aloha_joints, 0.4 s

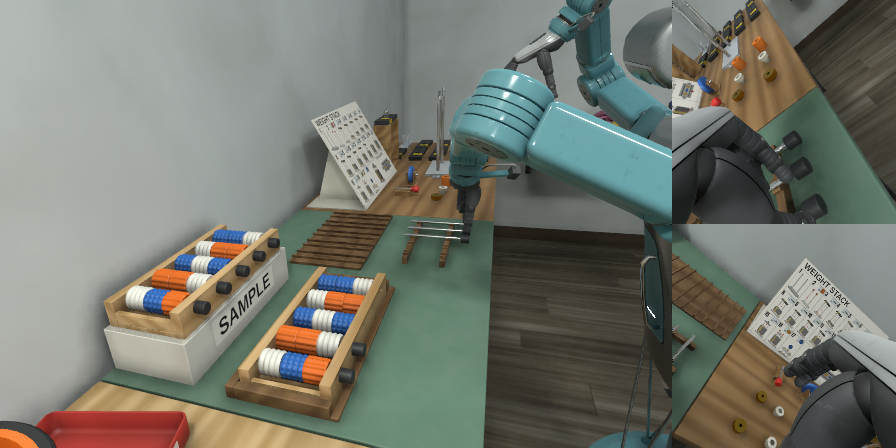R joints 138 60 -56 117 99 -115 57, 440 -281 317, 0 0 -100, 100 0 0, 96, tips 15 -12 123, 21 106 124, 4 106 125. L joints 139 15 -117 103 110 -31 8, 517 -53 63, 0 0 -100, -32 95 0, 19, tips 15 -23 124, 15 -70 126, 6 -44 74. Torso joints 106. Base. Camera 323 878 447, 46 -80 -37, -88 -47 -7
[2.424, 0.269, -2.049, 1.794, 1.925, -0.539, 0.134, 0.19, 0.015, -0.023, 0.124, 0.015, -0.070, 0.126, 0.006, -0.044, 0.074, 2.417, 1.051, -0.984, 2.034, 1.719, -2.015, 0.995, 1.00, 0.015, -0.012, 0.123, 0.021, 0.106, 0.124, 0.004, 0.106, 0.125, 0.106, 0.000, 0.000, 0.000]

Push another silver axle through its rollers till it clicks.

[2.397, 0.249, -2.112, 1.814, 1.834, -0.462, 0.209, 0.19, 0.015, -0.023, 0.124, 0.015, -0.070, 0.125, 0.007, -0.043, 0.074, 2.417, 1.051, -0.983, 2.034, 1.720, -2.015, 0.995, 1.00, 0.015, -0.012, 0.123, 0.021, 0.106, 0.124, 0.004, 0.106, 0.125, 0.106, 0.000, 0.000, 0.000]
